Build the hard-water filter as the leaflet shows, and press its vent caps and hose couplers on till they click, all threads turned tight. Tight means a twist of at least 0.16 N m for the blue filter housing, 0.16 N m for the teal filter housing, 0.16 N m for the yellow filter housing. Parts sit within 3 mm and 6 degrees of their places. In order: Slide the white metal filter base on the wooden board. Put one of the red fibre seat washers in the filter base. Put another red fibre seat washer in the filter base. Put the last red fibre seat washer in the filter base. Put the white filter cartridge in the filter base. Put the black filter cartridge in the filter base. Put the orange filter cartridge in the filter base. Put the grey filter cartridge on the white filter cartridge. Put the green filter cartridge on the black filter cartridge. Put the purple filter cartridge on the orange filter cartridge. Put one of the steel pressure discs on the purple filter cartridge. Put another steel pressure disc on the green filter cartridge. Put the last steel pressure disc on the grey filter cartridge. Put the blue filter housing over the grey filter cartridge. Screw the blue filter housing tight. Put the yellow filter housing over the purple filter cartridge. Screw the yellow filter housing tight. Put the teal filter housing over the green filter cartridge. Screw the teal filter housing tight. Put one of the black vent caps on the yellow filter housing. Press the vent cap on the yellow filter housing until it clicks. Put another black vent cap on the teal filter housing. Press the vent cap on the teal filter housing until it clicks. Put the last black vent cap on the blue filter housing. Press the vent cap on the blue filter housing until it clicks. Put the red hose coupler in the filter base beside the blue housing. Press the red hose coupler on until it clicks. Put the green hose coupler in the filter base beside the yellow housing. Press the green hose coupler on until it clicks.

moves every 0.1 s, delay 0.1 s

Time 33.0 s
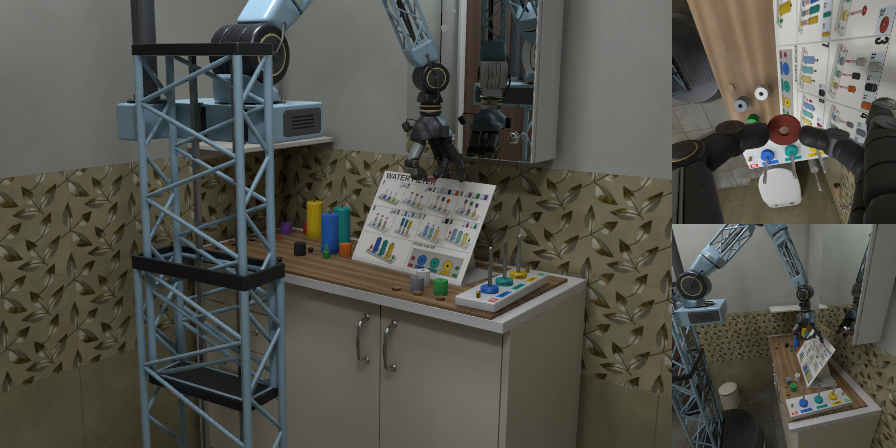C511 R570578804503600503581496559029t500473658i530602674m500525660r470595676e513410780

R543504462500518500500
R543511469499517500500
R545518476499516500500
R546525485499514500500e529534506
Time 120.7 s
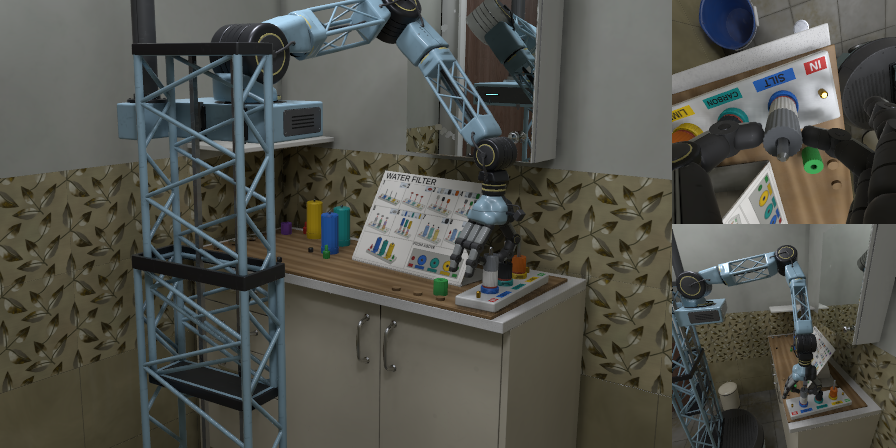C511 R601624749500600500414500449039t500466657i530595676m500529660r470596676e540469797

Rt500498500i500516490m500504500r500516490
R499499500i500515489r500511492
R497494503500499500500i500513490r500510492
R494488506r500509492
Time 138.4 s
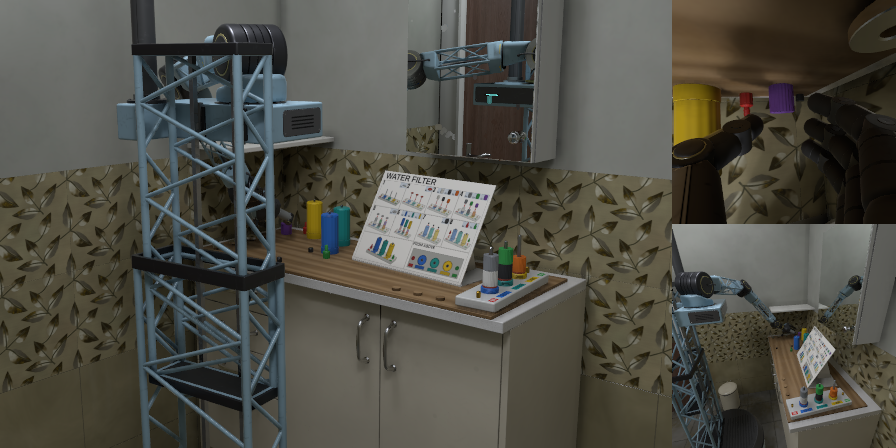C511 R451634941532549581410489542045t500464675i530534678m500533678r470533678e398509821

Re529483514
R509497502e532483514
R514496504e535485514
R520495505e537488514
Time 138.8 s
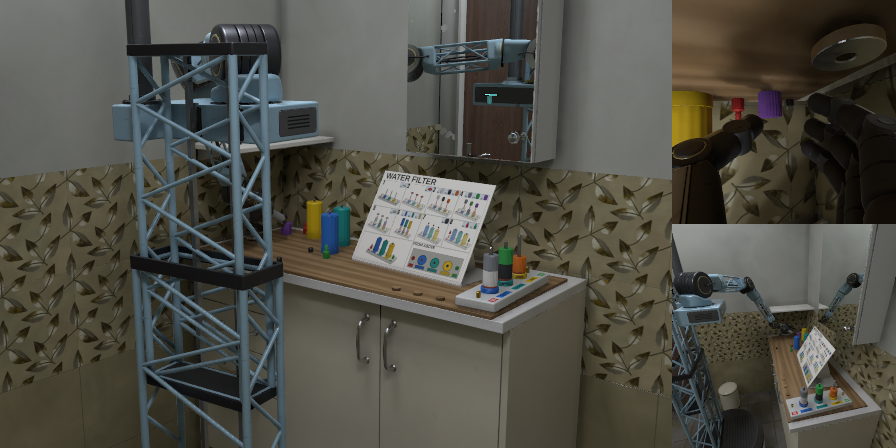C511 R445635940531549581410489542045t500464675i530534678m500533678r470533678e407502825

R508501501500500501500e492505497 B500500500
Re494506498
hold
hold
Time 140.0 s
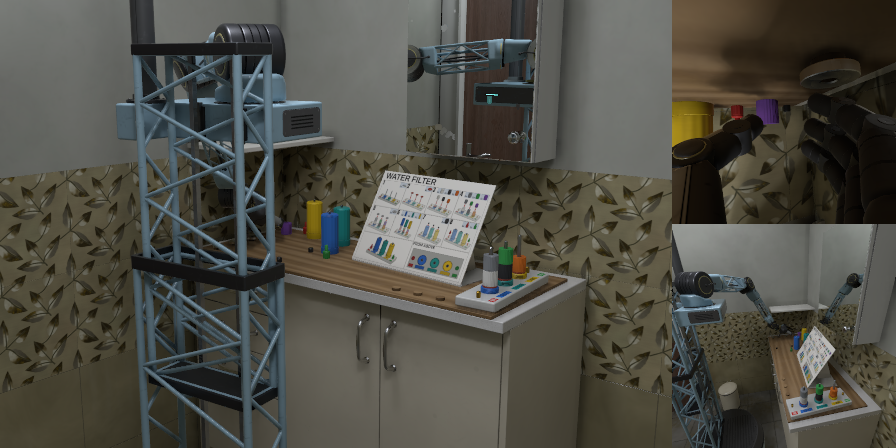C511 R443637937531550581410488541045t500464675i530534678m500533678r470533678e406503825

R502500500
R501498497
R504494490
R508490483
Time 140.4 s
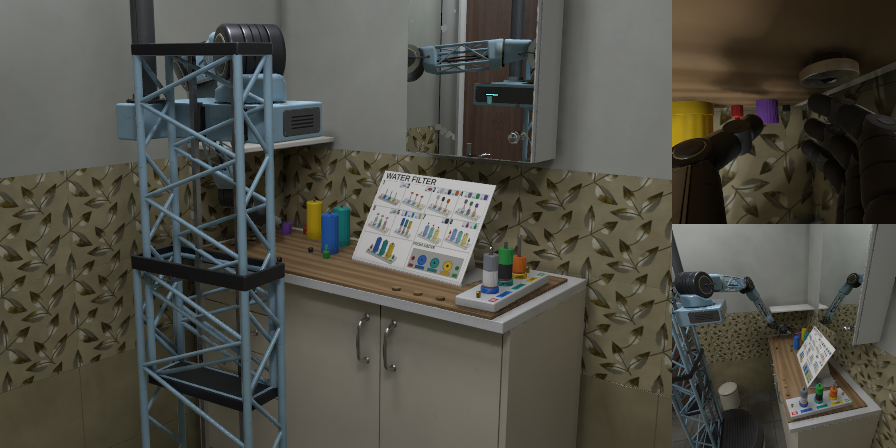C511 R443636936531550581410488541045t500464675i530534678m500533678r470533678e405502825

R510488477
R510489474
R506492472
R502495470
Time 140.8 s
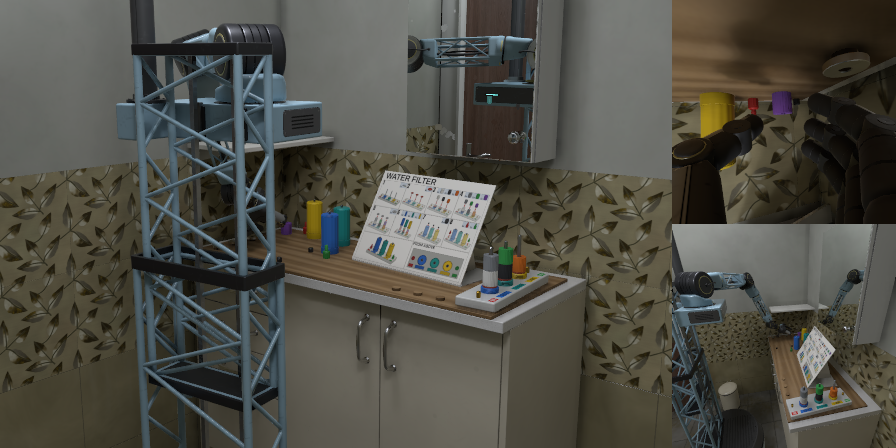C511 R447632926530550581410488541045t500464675i530534678m500533678r470533678e405494825

R499497470
R499498471
R499498474
R500498480
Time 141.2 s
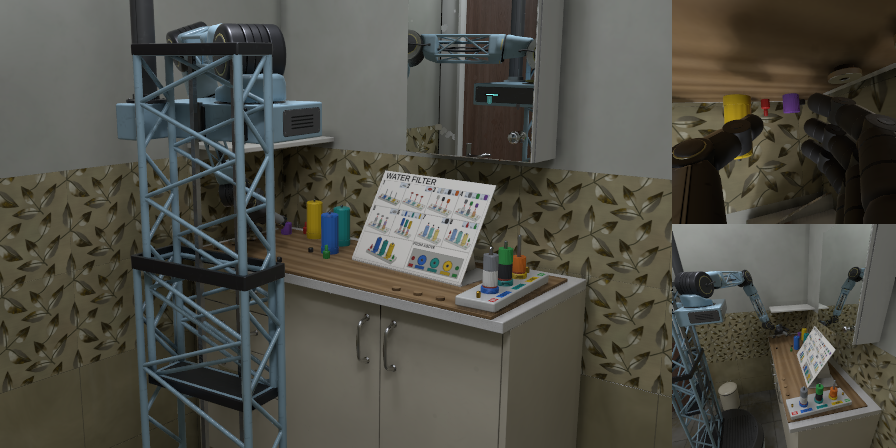C511 R447631914530550581410488541045t500464675i530534678m500533678r470533678e403489823

R500499490
hold
R500500500
hold
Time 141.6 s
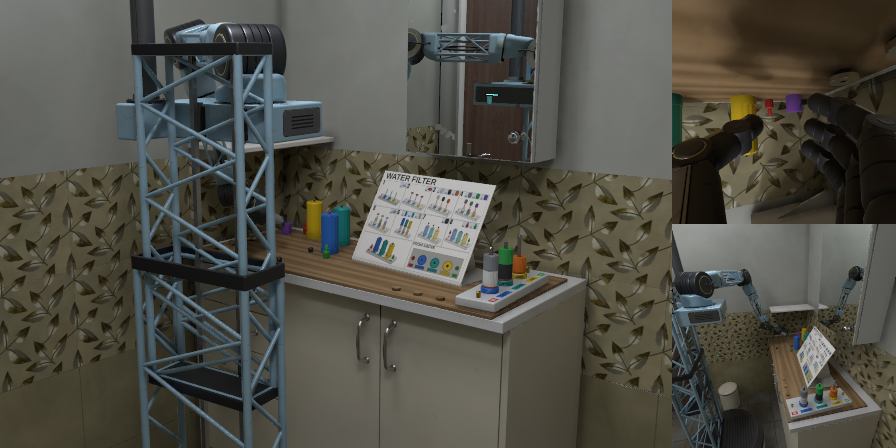C511 R447631910531550581410488541045t500464675i530534678m500533678r470533678e401487823

Re504500502
R500500500e517494507
Re527493511
Re532492512
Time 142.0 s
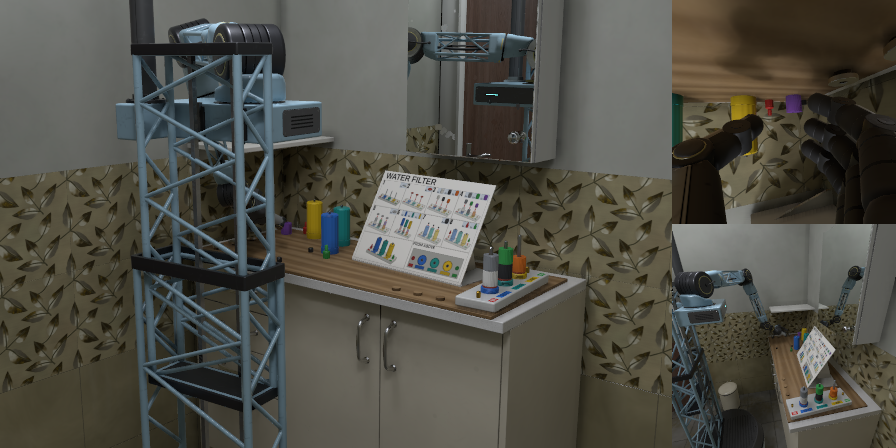C511 R446631910531550581410489541045t500464675i530534678m500533678r470533678e404487824

Re532492511
Re532493510
R500500500e534497510
Re535497509
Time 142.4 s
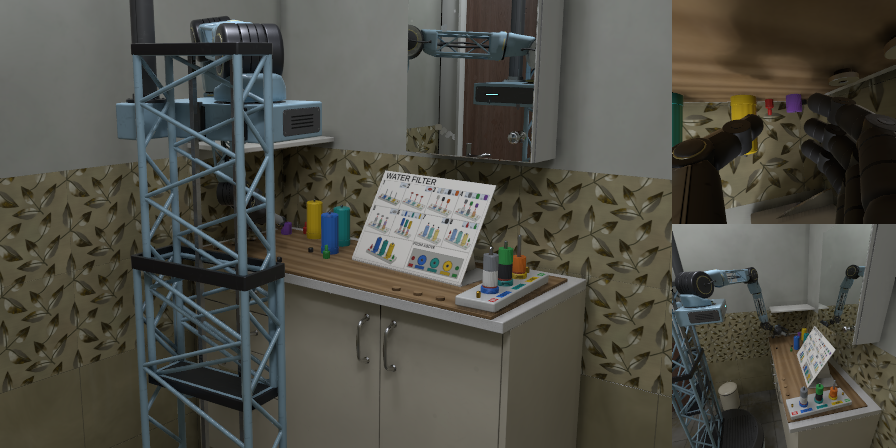C511 R446631910531550581410489542045t500464675i530534678m500533678r470533678e417484828

R500500500e535497508
Re535498507
Re534500506
R500500500e535501505
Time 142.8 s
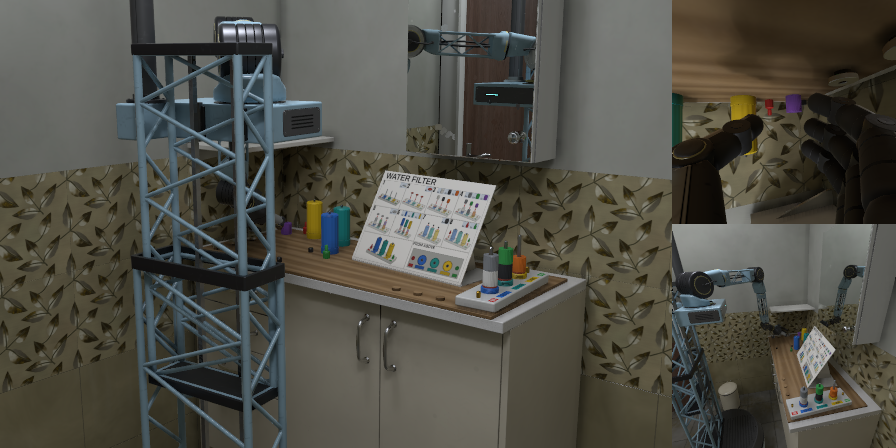C511 R446631910531550581410489542045t500464675i530534678m500533678r470533678e431483832

Re537504505
Re538506504
Re535505502
Re533506501
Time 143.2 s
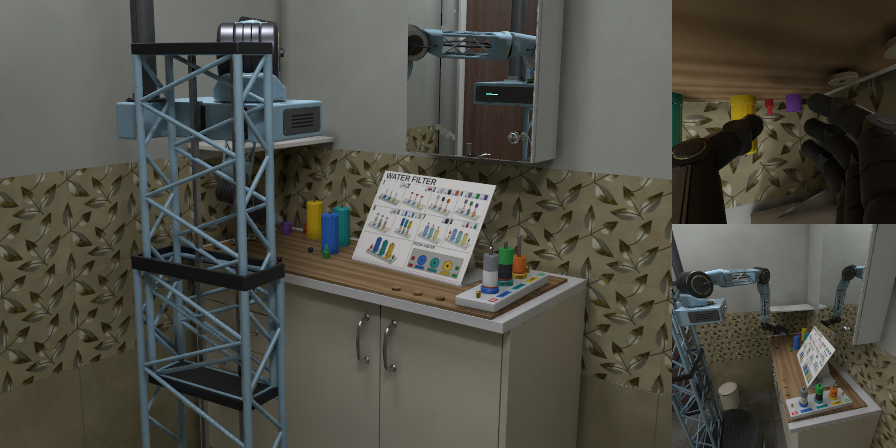C511 R447631910532550581410489542045t500464675i530534678m500533678r470533678e446484834

R499498501e534509501
Re536511500
Re537512498
Re534513498
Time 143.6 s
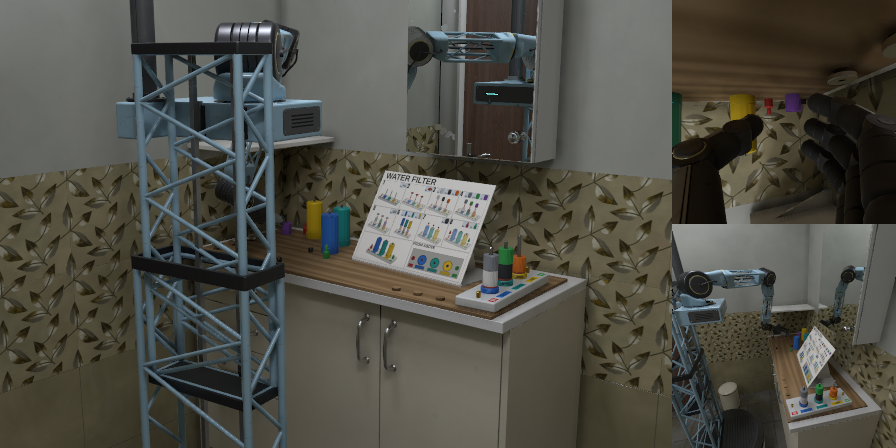C511 R447631910532550581410489542045t500464675i530534678m500533678r470533678e460488834

Re532514497
Re532515496
Re534518494
R500500500e534519493
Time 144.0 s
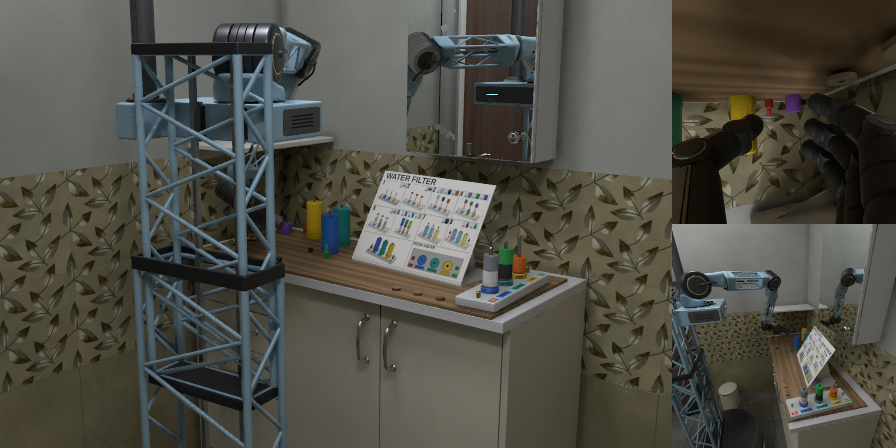C511 R447631910532550581410489542045t500464675i530534678m500533678r470533678e474494833

R499500500e532518492
R500499500501499501500e528519492
Re528520491
R500501500e530523489
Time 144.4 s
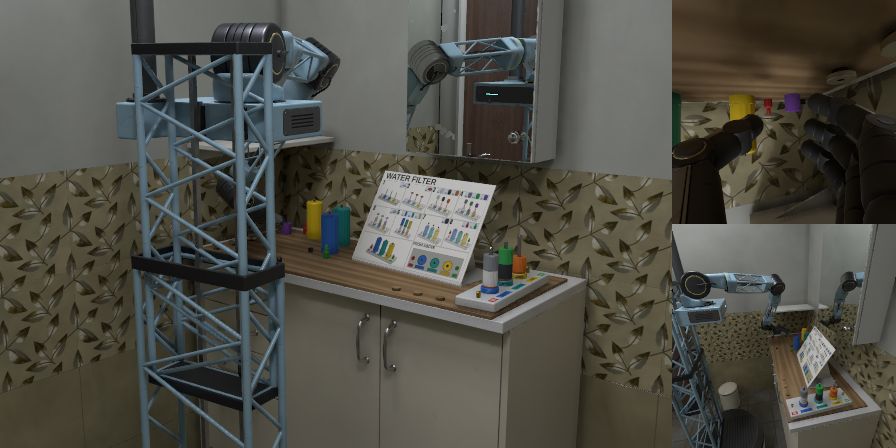C511 R447630910531550581410488542045t500464675i530534678m500533678r470533678e487501830

R500500500e528525488
Re526526487
R500500500e523527487
Re523527486
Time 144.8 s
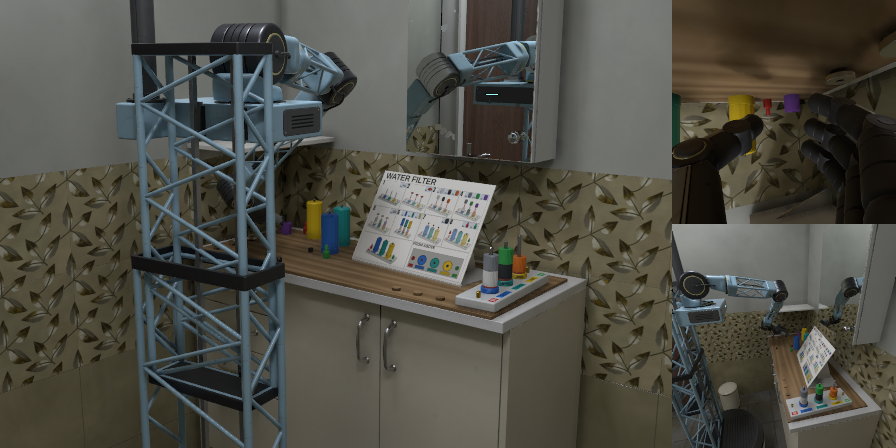C511 R446631910531550581410489542045t500464675i530534678m500533678r470533678e498511825

Re522527485
Re520528484
R500499500e519528483
Re513522487
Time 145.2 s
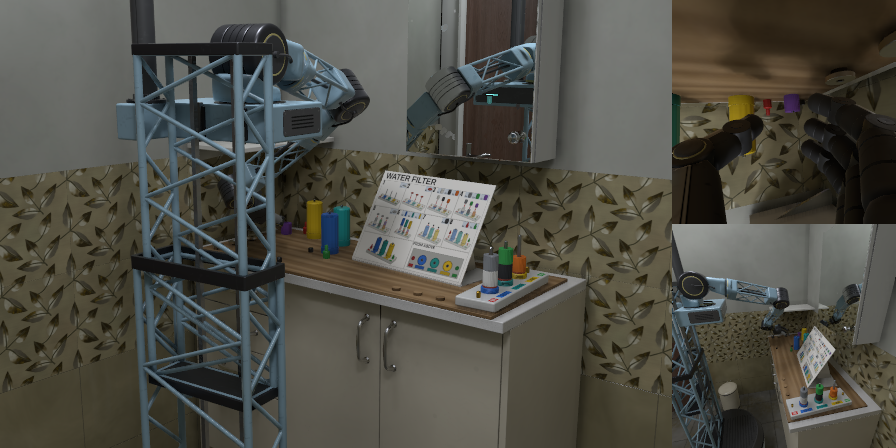C511 R447631910531550581410489542045t500464675i530534678m500533678r470533678e507522819

hold
hold
R501497505
R502494510
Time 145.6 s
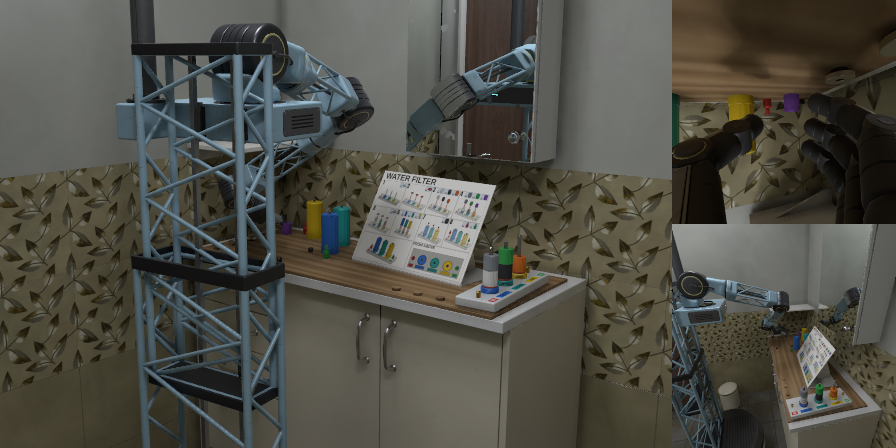C511 R446631910531550581410488541045t500464675i530534678m500533678r470533678e511528816

R504494519e498497502
R506498527500501501500e496500502
R508503536e491501504
R509505542500501501500e486503506
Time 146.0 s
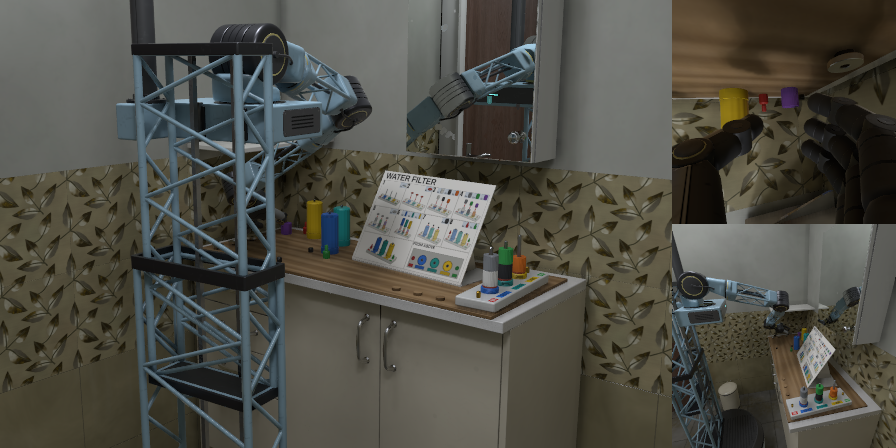C511 R449629920531550581410488542045t500464675i530534678m500533678r470533678e509527817

R509507543e483507506
R508508539500500502500e484507505
R507508531e486507504
R505506522500500501500e489505503
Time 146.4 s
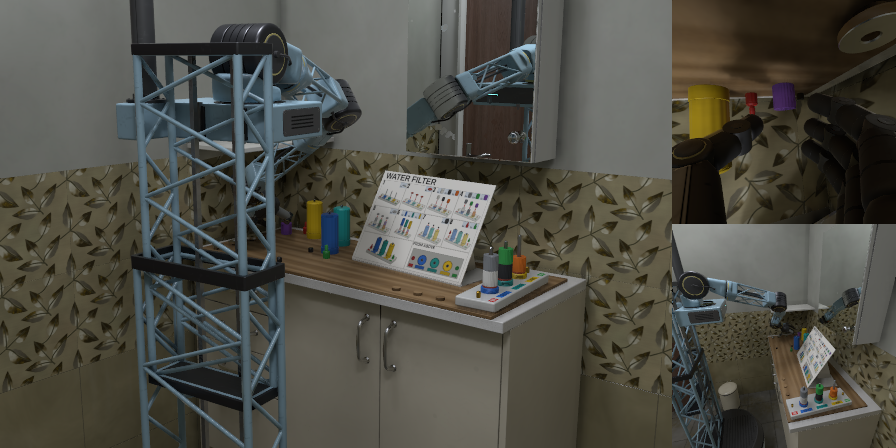C511 R452632937531551580411486543045t500464675i530534678m500533678r470533678e502529819

R503503511
hold
hold
hold
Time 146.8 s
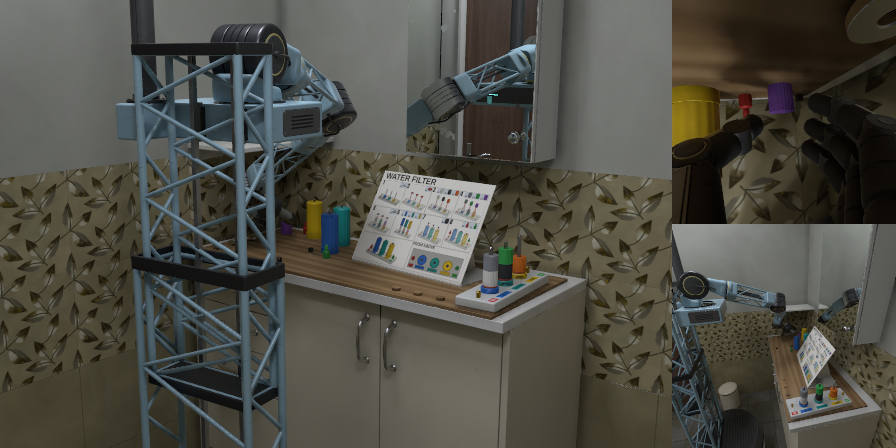C511 R453633941531551580411486543045t500464675i530534678m500533678r470533678e499531820

hold
R504506509
R509511518
R510514522499500500500e487511501
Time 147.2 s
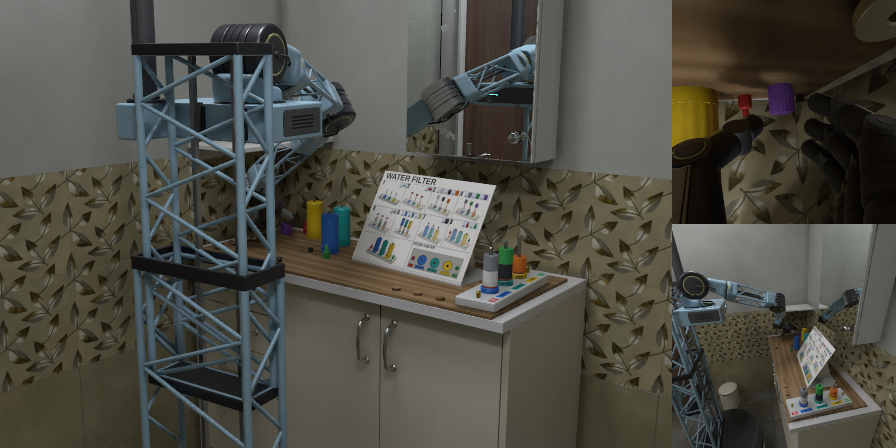C511 R454635944531551580411486543045t500464675i530534678m500533678r470533678e498531820

R508513520
R506510514
R504506509
R502502504
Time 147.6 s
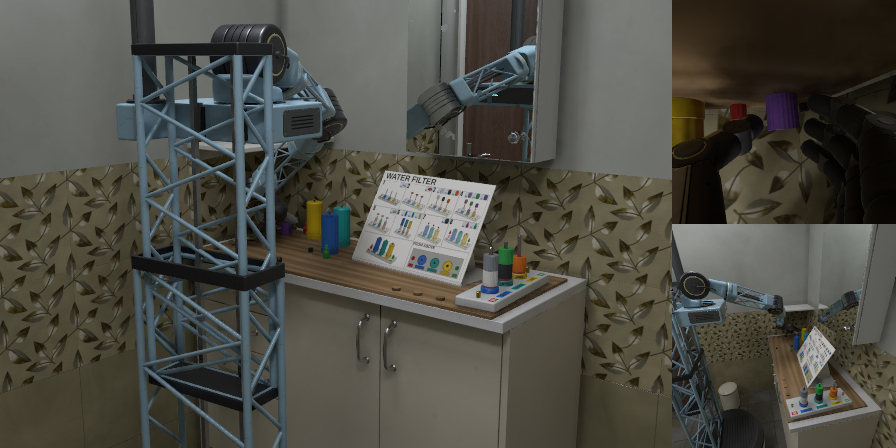C511 R458640951531551580411487544045t500464675i530534678m500533678r470533678e492536821

hold
R500500500
hold
Rt500501500i500499500m500498500r500499500
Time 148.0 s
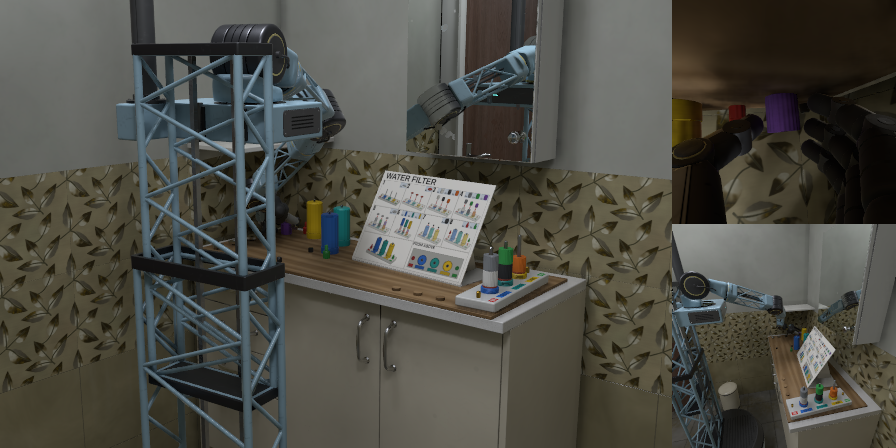C511 R458640952531551580411487543045t500464675i530534678m500533678r470533678e491536821

Rt500504500i500496500m500495500r500495500
R499501500m500495500
Rt500504500i500496500m500495500r500495500
Rt500504500i500496500m500495500r500495500
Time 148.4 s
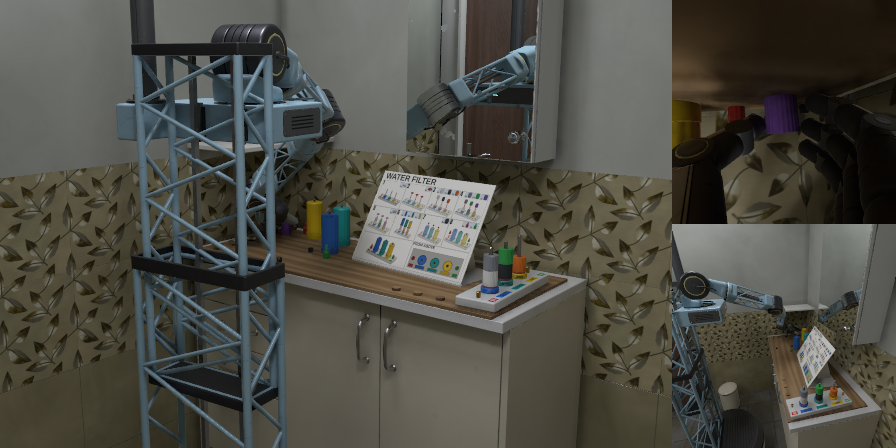C511 R458640952531551580411486543038t500467675i530530678m500529678r470529678e491536821

Rt500504500i500496500
R501501499t500499500i500496500m500500499
Rt500501500i500499500m500498499r500500499
Rt500504499i500498499m500496499r500499499
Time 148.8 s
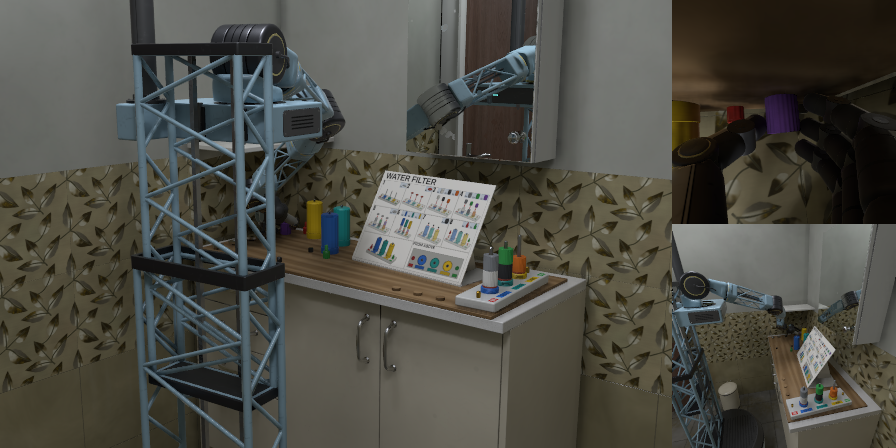C511 R458640952531551580411486543036t500468676i530529678m500528678r470525678e491536821

Rt500509498i500496499m500494499r500497499
Rt500510498i500495499m500494499r500496500
Ri500494499m500493499
Ri500493499m500491498r500497500
